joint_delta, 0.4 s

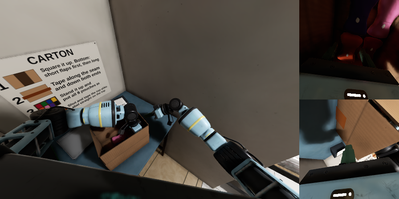R joints 56 7 -51 66 86 -63 -30, 500 94 144, -4 83 -55, -87 24 43, 0. L joints 72 35 -90 97 72 -77 20, 409 148 53, -6 -6 -100, 68 73 -9, 68. Torso joints 517. Base. Head 9 41. Camera 95 12 649, 74 11 -66, 15 -99 0

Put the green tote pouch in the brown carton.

R500500500501500500500501 L523512516525521471505500 B500500500 E501500
